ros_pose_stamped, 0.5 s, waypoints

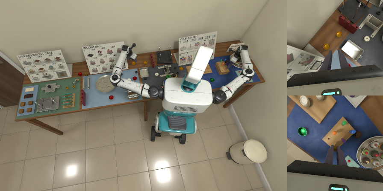R 551 -515 899, 0 0 -100, 76 -64 0, 12. L 505 456 964, 33 -18 -93, -47 -88 0, 26. Base. Camera -494 247 2175, 45 6 -89, 10 -100 -2
right_pose: {position: {x: 0.5509, y: -0.5152, z: 0.8987}, orientation: {x: 0.907, y: 0.422, z: -0.001, w: 0.002}}
right_gripper: {position: 0.0124}
left_pose: {position: {x: 0.5053, y: 0.4564, z: 0.9640}, orientation: {x: 0.952, y: -0.240, z: 0.184, w: 0.048}}
left_gripper: {position: 0.0255}
base: {forward: 0.0000, left: 0.0000, turn_left: 0.000}

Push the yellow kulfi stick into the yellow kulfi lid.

right_pose: {position: {x: 0.5509, y: -0.5151, z: 0.9147}, orientation: {x: 0.907, y: 0.422, z: -0.001, w: 0.001}}
right_gripper: {position: 0.0003}
left_pose: {position: {x: 0.5053, y: 0.4566, z: 0.9642}, orientation: {x: 0.952, y: -0.240, z: 0.184, w: 0.048}}
